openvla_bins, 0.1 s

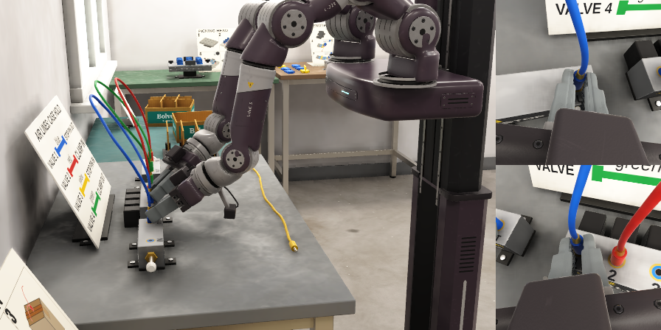R -213 65 1442, -66 69 -29, -57 -22 79, 13. L -193 100 1315, -80 52 31, 17 -29 94, 12. Base. Camera 532, -1 -96 -28

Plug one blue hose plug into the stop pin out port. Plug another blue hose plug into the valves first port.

129 129 128 128 128 128 0 128 128 128 128 128 128 0 128 128 128
